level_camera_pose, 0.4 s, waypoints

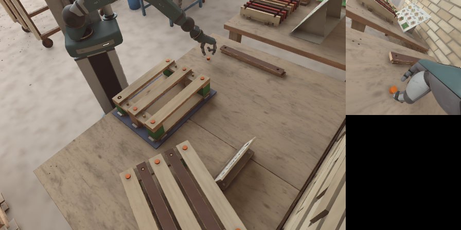R 117 840 1139, 0 100 0, 100 0 -2, 20, tips 15 22 125, 15 71 125, 6 44 74. Base. Camera 1738, -9 77 63, 99 12 0
R529710535500600500600500498020t500500500i500500500m500500500 B500500500

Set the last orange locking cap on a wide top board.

R528717535500600500600500497021
